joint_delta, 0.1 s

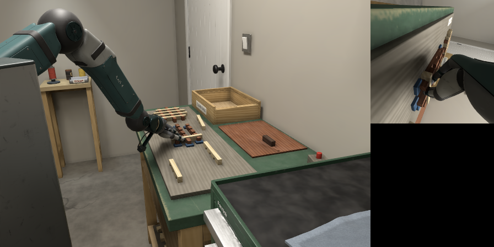R joints 87 56 92 -31 -68, 77 -720 36, -52 -64 -56, 78 -63 0, 0, tips 15 35 125, 16 59 126, 6 40 64. Torso joints 662. Base. Camera -569 101 465, 57 -75 -34, -80 -59 -4

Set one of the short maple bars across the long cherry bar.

R500502500501499501t500498500i500502500m500500500
